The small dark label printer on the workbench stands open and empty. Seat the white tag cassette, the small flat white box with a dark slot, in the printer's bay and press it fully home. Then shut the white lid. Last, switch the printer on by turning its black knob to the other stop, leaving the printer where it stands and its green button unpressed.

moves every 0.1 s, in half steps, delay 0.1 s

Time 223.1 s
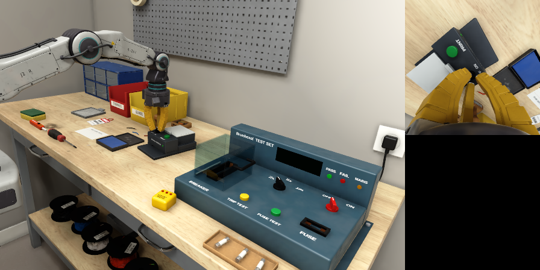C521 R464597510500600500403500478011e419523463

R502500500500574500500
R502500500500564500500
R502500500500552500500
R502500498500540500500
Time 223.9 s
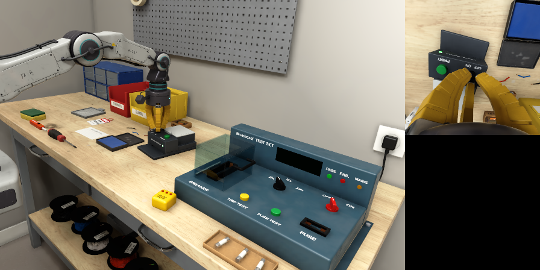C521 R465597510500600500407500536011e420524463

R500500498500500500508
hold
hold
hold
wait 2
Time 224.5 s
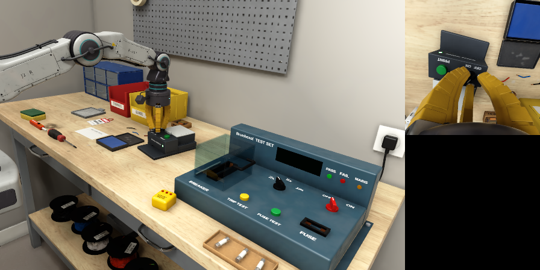C521 R465597510500600500407500536020e420524463

hold
R502486500
R500470498
R499454496
R495444495
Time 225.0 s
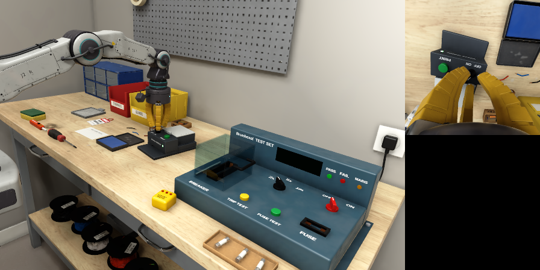C521 R465593510500600500407500536019e419522462

R490432492
R485426486
R480430481
R476438478500500500500
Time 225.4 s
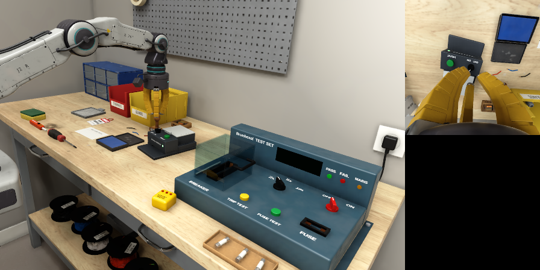C521 R462579508500600500407500536019e416513459

R478450480
R483462485
R490480492
hold
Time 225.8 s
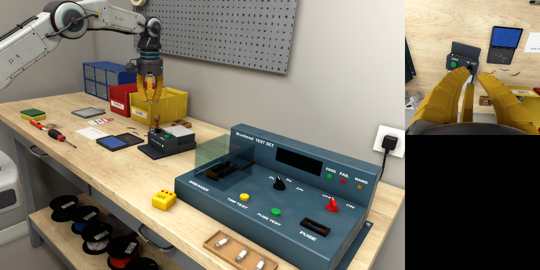C521 R458569505500600500407500536019e413506456

hold
hold
hold
hold
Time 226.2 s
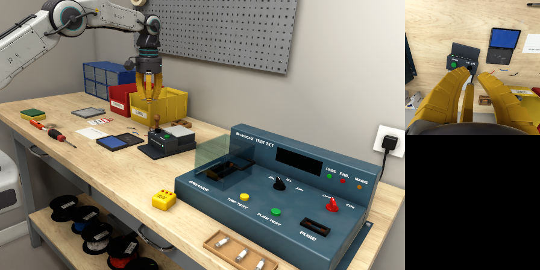C521 R458569504500600500407500536019e412505456

hold
hold
hold
hold
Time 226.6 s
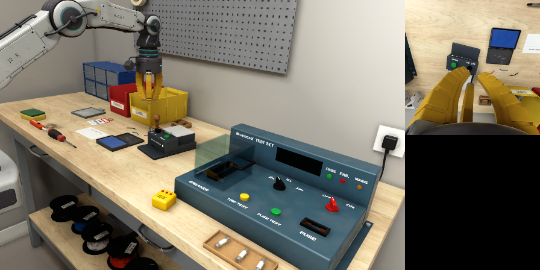C521 R458569504500600500407500536019e412505456

done
